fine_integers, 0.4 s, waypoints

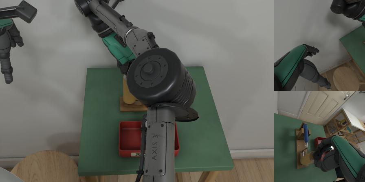R 596 -261 156, 0 1 -100, -63 -78 0, 21, tips 13 28 124, 24 65 125, 6 62 125, -10 43 56, -22 42 51. L 523 7 294, 0 0 -100, -100 0 0, 96, tips 15 12 123, 21 -106 124, 4 -106 125, -13 -107 122, -28 -104 102. Base. Camera 47 -195 708, 65 -11 -75, -13 -99 3
59609,-26126,15613,-29572,10477,95,2057,1329,2775,12372,2436,6466,12528,580,6199,12459,-981,4258,5595,-2210,4189,5109,52262,710,29442,22217,-22185,-30,9600,1511,1200,12309,2106,-10570,12422,400,-10624,12529,-1252,-10687,12156,-2813,-10441,10220,0,0,0

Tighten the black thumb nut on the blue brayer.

59476,-26203,15775,-29585,10430,103,590,1749,3905,12093,2280,5797,12404,580,5958,12362,-995,4204,5647,-2180,4190,5108,52174,693,29481,22221,-22192,-18,9600,1511,1200,12309,2106,-10570,12422,400,-10624,12529,-1252,-10687,12156,-2813,-10441,10220,-5,-6,-1
